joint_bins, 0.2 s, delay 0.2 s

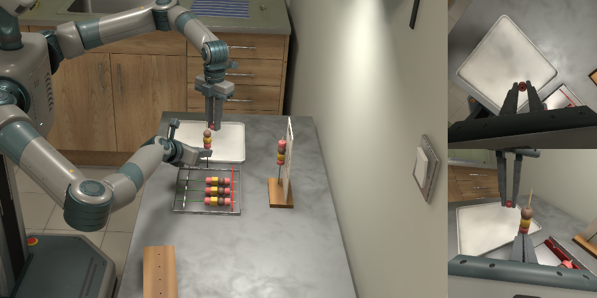R joints 76 46 -92 121 -148 30 50, 638 -26 60, 54 72 -44, 80 -60 0, 2. L joints 104 22 -102 87 103 -84 116, 654 87 100, 0 0 -100, 80 -60 0, 21. Torso joints 577. Base. Camera 695 -1573 1005, 0 86 -51, 100 2 3

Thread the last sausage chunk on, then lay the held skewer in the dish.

128 128 128 128 128 128 128 0 135 114 134 114 135 119 130 40 128 128 128 128
